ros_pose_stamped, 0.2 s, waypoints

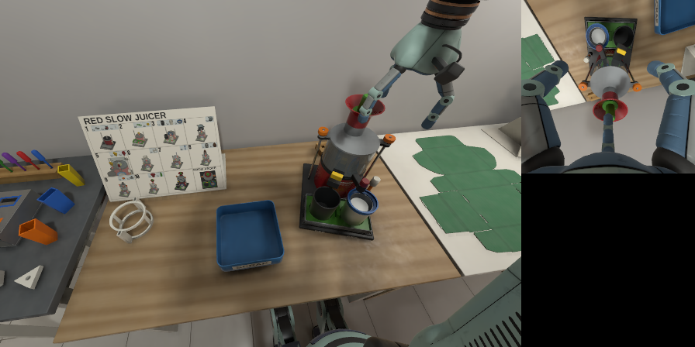R 385 -122 399, 1 0 -100, 73 68 0, 121, tips 0 -69 146, 59 34 147, -59 34 147. Base. Head -8 51. Camera 56 199 644, 62 -9 -78, -14 -99 0
pose: {position: {x: 0.3854, y: -0.1216, z: 0.3994}, orientation: {x: 0.398, y: 0.918, z: 0.000, w: 0.004}}
gripper: {position: 0.1212}
thumb: {thumb_x: 0.0000, thumb_y: -0.0692, thumb_z: 0.1464}
index: {index_x: 0.0591, index_y: 0.0343, index_z: 0.1467}
middle: {middle_x: -0.0591, middle_y: 0.0343, middle_z: 0.1467}
base: {forward: 0.0000, left: 0.0000, turn_left: 0.000}
head: {pan: -0.139, tilt: 0.890}

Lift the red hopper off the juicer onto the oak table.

pose: {position: {x: 0.3982, y: -0.1244, z: 0.4014}, orientation: {x: 0.398, y: 0.918, z: 0.000, w: 0.004}}
gripper: {position: 0.1216}
thumb: {thumb_x: 0.0000, thumb_y: -0.0693, thumb_z: 0.1463}
index: {index_x: 0.0594, index_y: 0.0345, index_z: 0.1467}
middle: {middle_x: -0.0594, middle_y: 0.0345, middle_z: 0.1467}
base: {forward: 0.0001, left: 0.0001, turn_left: 0.000}
head: {pan: -0.136, tilt: 0.890}
